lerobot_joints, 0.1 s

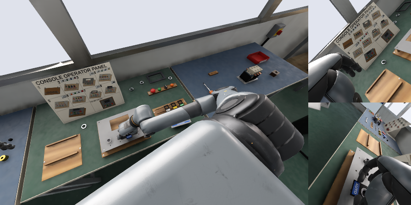R joints 20 52 -71 125 29 -43 7, 349 -16 66, 1 2 -100, 33 95 2, 15, tips 17 24 108, 26 67 110, 6 45 64, -14 43 56. L joints -21 52 27 134 71 -79 -8, 420 390 288, -1 0 -100, -90 43 1, 85, tips 17 4 123, 28 -98 125, 6 -98 124, -13 -41 67. Torso joints 824. Base. Head -33 57. Camera 109 -38 715, 45 -29 -84, -54 -84 0
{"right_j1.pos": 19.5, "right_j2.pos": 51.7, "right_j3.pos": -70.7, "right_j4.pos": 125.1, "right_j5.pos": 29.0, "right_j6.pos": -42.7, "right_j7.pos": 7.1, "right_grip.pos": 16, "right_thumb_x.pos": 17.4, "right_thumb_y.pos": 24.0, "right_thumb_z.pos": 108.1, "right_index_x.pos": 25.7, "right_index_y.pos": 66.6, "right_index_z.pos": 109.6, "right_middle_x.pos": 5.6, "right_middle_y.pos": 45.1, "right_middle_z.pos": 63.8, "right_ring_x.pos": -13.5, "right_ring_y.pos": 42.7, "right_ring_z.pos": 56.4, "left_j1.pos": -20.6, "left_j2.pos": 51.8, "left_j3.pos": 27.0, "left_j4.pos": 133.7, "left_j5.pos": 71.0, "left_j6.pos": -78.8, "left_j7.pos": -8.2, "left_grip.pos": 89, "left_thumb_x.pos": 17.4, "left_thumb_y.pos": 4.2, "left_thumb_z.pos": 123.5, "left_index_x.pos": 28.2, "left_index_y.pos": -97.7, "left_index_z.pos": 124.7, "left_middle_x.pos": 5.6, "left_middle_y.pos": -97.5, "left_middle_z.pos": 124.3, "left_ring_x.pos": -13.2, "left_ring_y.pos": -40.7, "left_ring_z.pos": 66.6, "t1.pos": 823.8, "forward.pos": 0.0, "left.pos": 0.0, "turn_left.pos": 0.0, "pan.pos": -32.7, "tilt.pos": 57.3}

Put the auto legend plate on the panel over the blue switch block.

{"right_j1.pos": 19.6, "right_j2.pos": 51.3, "right_j3.pos": -70.9, "right_j4.pos": 124.4, "right_j5.pos": 29.1, "right_j6.pos": -42.4, "right_j7.pos": 6.9, "right_grip.pos": 0, "right_thumb_x.pos": 17.4, "right_thumb_y.pos": 28.3, "right_thumb_z.pos": 106.7, "right_index_x.pos": 24.7, "right_index_y.pos": 60.4, "right_index_z.pos": 107.1, "right_middle_x.pos": 5.6, "right_middle_y.pos": 45.2, "right_middle_z.pos": 63.8, "right_ring_x.pos": -13.4, "right_ring_y.pos": 42.8, "right_ring_z.pos": 56.3, "left_j1.pos": -20.6, "left_j2.pos": 51.8, "left_j3.pos": 27.0, "left_j4.pos": 133.7, "left_j5.pos": 71.0, "left_j6.pos": -78.8, "left_j7.pos": -8.3, "left_grip.pos": 89, "left_thumb_x.pos": 17.3, "left_thumb_y.pos": 4.3, "left_thumb_z.pos": 123.4, "left_index_x.pos": 28.5, "left_index_y.pos": -98.3, "left_index_z.pos": 124.5, "left_middle_x.pos": 5.6, "left_middle_y.pos": -97.2, "left_middle_z.pos": 124.4, "left_ring_x.pos": -13.0, "left_ring_y.pos": -40.7, "left_ring_z.pos": 67.1, "t1.pos": 823.8, "forward.pos": 0.0, "left.pos": 0.0, "turn_left.pos": 0.0, "pan.pos": -32.6, "tilt.pos": 57.3}
